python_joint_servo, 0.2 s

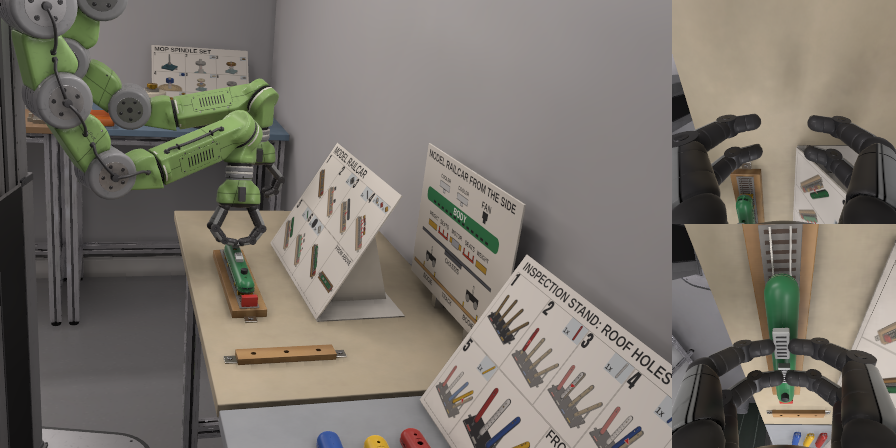R joints -37 11 8 89 102 151 133, 432 -7 71, 5 -26 -96, 96 26 -2, 12, tips 18 -16 130, 18 12 130, -18 9 128, -18 -9 128. L joints 14 -28 70 61 134 129 -45, 438 290 98, 1 0 -100, 96 27 1, 45, tips 18 31 131, 18 -31 130, -18 -31 131, -18 30 130. Torso joints 831. Base. Camera 589 -1543 681, 3 94 -33, 100 0 9
right.servo_j([-0.648, 0.195, 0.138, 1.551, 1.782, 2.640, 2.329])
right.gripper.move(0.012)
right.move_thumb(0.018, -0.016, 0.130)
right.move_index(0.018, 0.012, 0.130)
right.move_middle(-0.018, 0.009, 0.128)
right.move_ring(-0.018, -0.009, 0.128)
left.servo_j([0.252, -0.485, 1.213, 1.069, 2.339, 2.243, -0.785])
left.gripper.move(0.045)
left.move_thumb(0.018, 0.031, 0.131)
left.move_index(0.018, -0.031, 0.130)
left.move_middle(-0.018, -0.031, 0.131)
left.move_ring(-0.018, 0.030, 0.130)
torso.move(0.831)
base.move(0.000, 0.000, 0.000)

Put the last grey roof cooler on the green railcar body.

right.servo_j([-0.646, 0.202, 0.121, 1.548, 1.807, 2.611, 2.356])
right.gripper.move(0.000)
right.move_thumb(0.018, -0.012, 0.129)
right.move_index(0.018, 0.006, 0.127)
right.move_middle(-0.018, 0.008, 0.128)
right.move_ring(-0.018, -0.008, 0.128)
left.gripper.move(0.046)
left.move_thumb(0.019, 0.031, 0.131)
left.move_index(0.018, -0.030, 0.130)
left.move_middle(-0.018, -0.030, 0.131)
left.move_ring(-0.018, 0.031, 0.130)
